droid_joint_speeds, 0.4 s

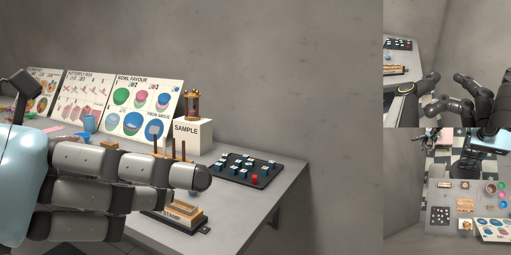R joints 96 42 -1 134 101 71 -103, 256 -521 261, 90 -31 -31, -23 -94 27, 28, tips 0 -27 176, 30 126 155, 0 25 178, -30 -25 119. Torso joints 616. Base. Camera 88 -767 423, 67 69 -29, 71 -70 -1

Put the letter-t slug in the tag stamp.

[-0.32, -0.06, 0.02, -0.20, -0.55, -0.25, 0.34, 0.81, 0.000, 0.000, 0.000, 0.000, 0.000, 0.000, 0.000, 0.000, 0.000, 0.000, 0.000, 0.000, 0.000, 0.000, 0.000, 0.000]
